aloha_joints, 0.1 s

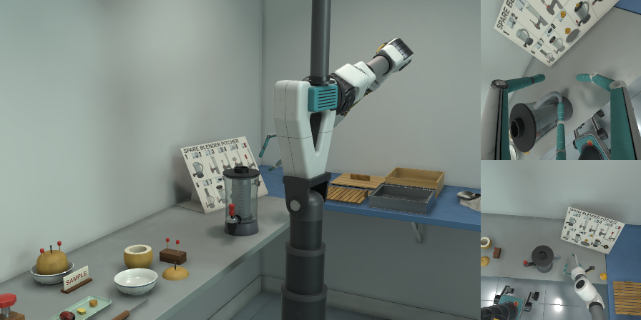R joints 30 114 -72 119 -42 8 -51, 430 -461 232, 62 19 -76, -73 -20 -65, 76, tips 0 -44 199, 38 22 200, -38 22 199. Torso joints 466. Base. Camera -772 1390 716, 58 -79 -21, -81 -59 0
[0.518, 1.987, -1.257, 2.073, -0.741, 0.138, -0.898, 0.43, 0.000, -0.044, 0.199, 0.038, 0.022, 0.200, -0.038, 0.022, 0.199, 0.466, 0.000, 0.000, 0.000]

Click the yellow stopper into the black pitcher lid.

[0.259, 1.986, -1.171, 2.032, -0.690, -0.116, -0.768, 0.43, 0.000, -0.044, 0.199, 0.038, 0.022, 0.200, -0.038, 0.022, 0.199, 0.466, 0.000, 0.000, 0.000]
